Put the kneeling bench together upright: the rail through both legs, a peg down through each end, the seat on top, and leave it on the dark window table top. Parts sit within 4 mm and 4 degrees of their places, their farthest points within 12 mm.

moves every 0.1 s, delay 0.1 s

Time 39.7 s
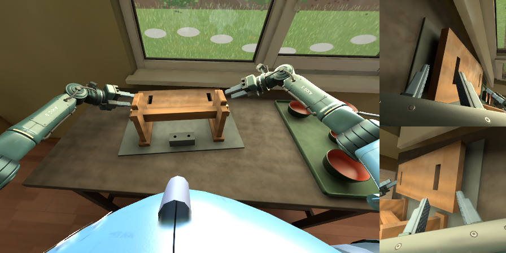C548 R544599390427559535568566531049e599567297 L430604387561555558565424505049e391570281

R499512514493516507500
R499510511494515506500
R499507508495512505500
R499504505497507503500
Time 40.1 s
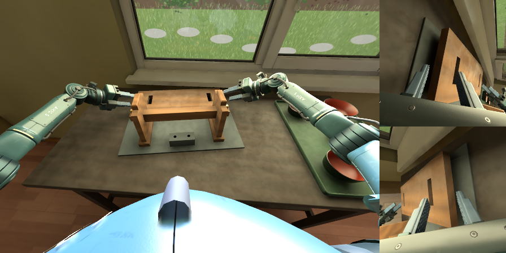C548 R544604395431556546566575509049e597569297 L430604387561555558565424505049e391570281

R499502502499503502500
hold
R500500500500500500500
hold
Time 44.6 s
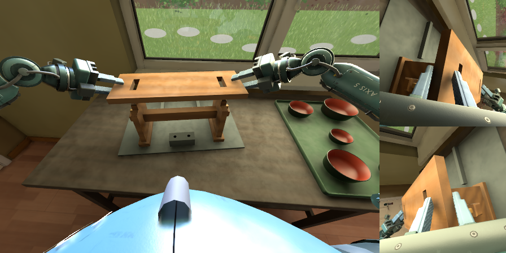C548 R540569361430554547562578503035e622552276 L439568354562552559562422505035e369552256

R500501483 L503500483
L502499493
R499499498
hold
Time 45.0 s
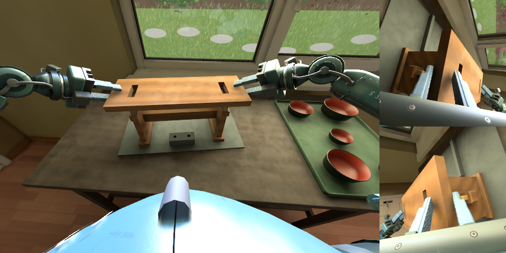C548 R540569357430554547562578503035e624551273 L439568349562553559562422505035e368551253

hold
R499500500 L502501499
R499503500 L502504498
R499506500502498497500 L501507498501501502500
R499509500 L501509499
R499511500 L502511499
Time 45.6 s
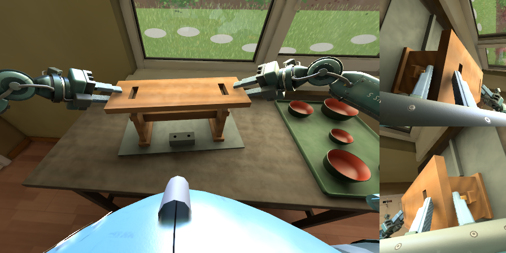C548 R540572357430554547563578504035e624552272 L439571349562552559561421505035e368551252

R499511500 L502512499
R499513499 L502513499
R499516499 L502516499
R499514500500500496500 L502514499
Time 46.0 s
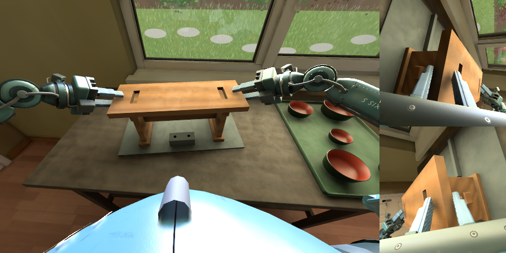C548 R540576357429553547562578505035e624553272 L439575349562551559561421504035e368553251

R498511500 L502511499
R498508500 L502508499
R498505500 L502505499499501504500
R498503500 L502503499
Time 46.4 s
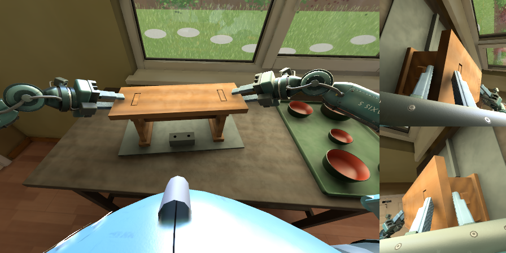C548 R540577357430553548562578505035e624553272 L439576349562550560560420504034e368553251

R498502500 L502502499
hold
R498501500
L502501499
hold
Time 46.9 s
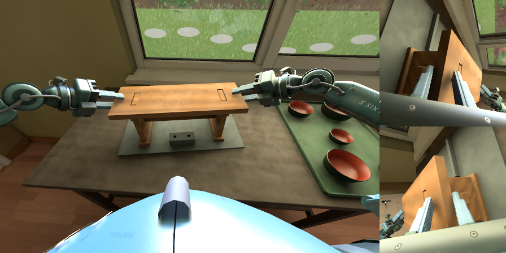C548 R540577357430553547562578505035e624553272 L439576349562551559561421504034e368553251

R498502500501499497517 L502502500500501504518
hold
hold
hold
R502500500
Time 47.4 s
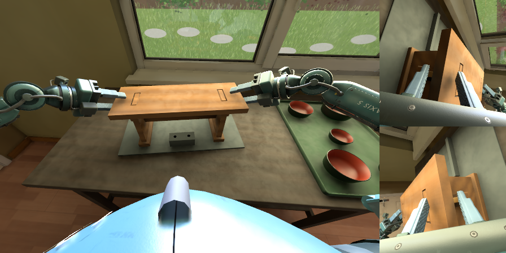C548 R539577357430554547564577506052e624553272 L440576349561553559563422504052e368553252

R506500500500500499500 L494500499
R513499501501499499500 L488498499
R522497502503496499500 L478497498503503501500
R529496502506493499500 L471496497506508502500
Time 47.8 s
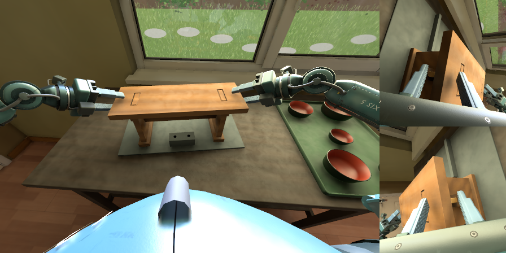C548 R543577357431555547565576507052e625552270 L437576349561553559564423503052e367552249

R529496502510489499500 L471496497510512503500
R523498501512487498500 L476498498512514504500
R516502502513486498500 L484502499512514504500
R509506501513485498500 L491506500512515504500
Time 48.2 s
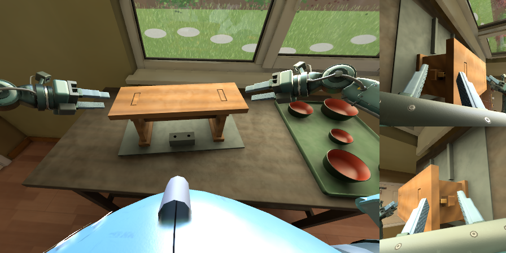C548 R554576358424550542564572529052e627552266 L425575348569548555566427481052e366552245

R504509501514484498500e497507504 L496509500513515505500
R501511501514485498500 L499511500513515505500
R498511501513485498500 L501511500513515504500
R496511500513485497500 L504511501513515504500
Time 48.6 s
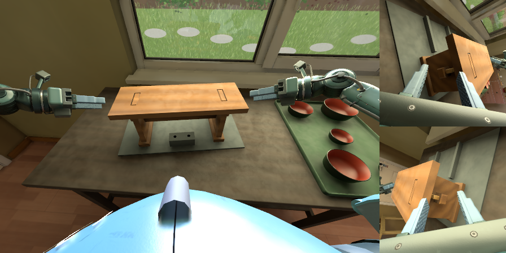C548 R556579358417544534556562555052e625557269 L424578347577543547563437454052e368557248

R493510500513486497500 L506510501513515504500
R492509499513486498500 L508509501512515505500
R491509499513485498500 L510508501512514505500
R490508499513485498500 L511507500513514504500
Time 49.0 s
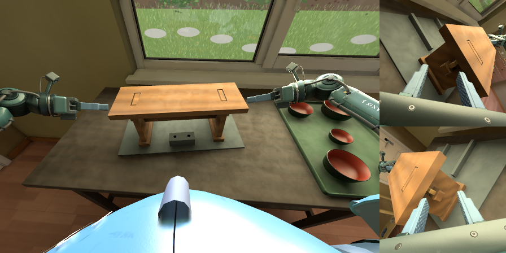C548 R553584358412542523543548577052e621562274 L426583348584540537554452431052e371562254

R489507499513485498500 L510507500513515504500
R489506498513485498500 L510507500512515504500
R489506498513485498500 L511507500512515504500
R489506498513486498500 L512506500512515504500
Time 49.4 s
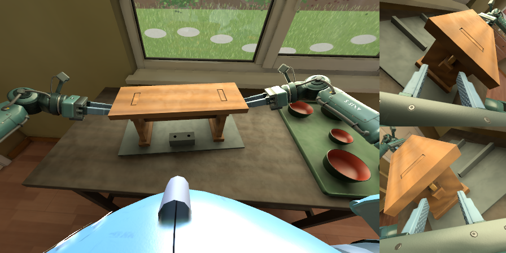C548 R548587357409541511525530592052e616566279 L431585348588539526539469413052e375567260

R488506498513486498500 L511506500513515505500
R489506498513485498500 L511506500513514505500
R490505498513485498500 L510506499512514504500
R492504498512487498500 L509504499511513503500
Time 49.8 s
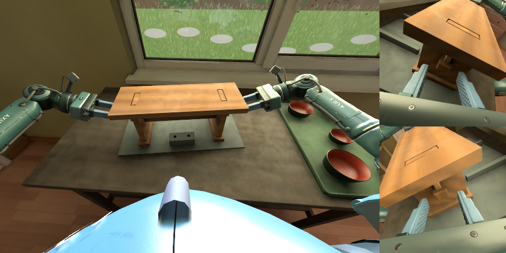C548 R543589356409542499504511599052e611568285 L436588348590542514520489403052e379569266

R494503499508491499500 L506502500508510503500
R497502500504495499500 L503502500505506502500
R499501500502497499500
R500500500
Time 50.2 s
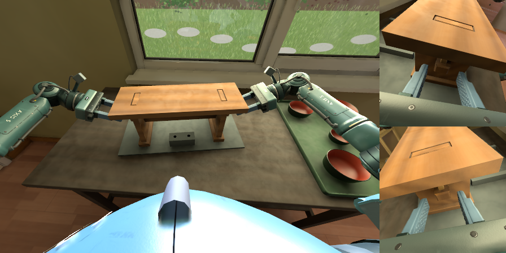C548 R541590356410544493493501600052e609569287 L438589348590543507508499400052e381570269

hold
hold
R496502499 L505502500
R490504499 L510504501
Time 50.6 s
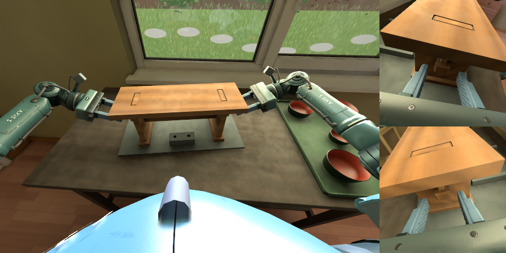C548 R541590356411544493492501600052e608569287 L439589348590543507508500400052e381570269

R483508498 L517508502
R478510498 L522510502
R480510498 L520510502
R488506499 L513507501e502501503
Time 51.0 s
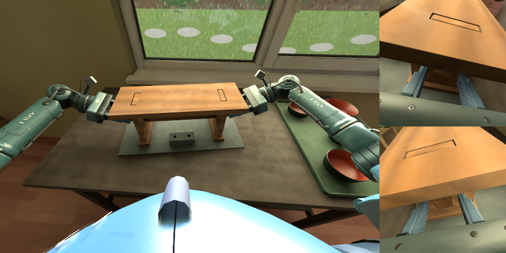C548 R533594355411544492492501600052e606571288 L446593348590543507508499400052e384572271

R494503499 L506503500
L502500500501500501500
R500500500
R501499500500501500460 L500500500500500500460
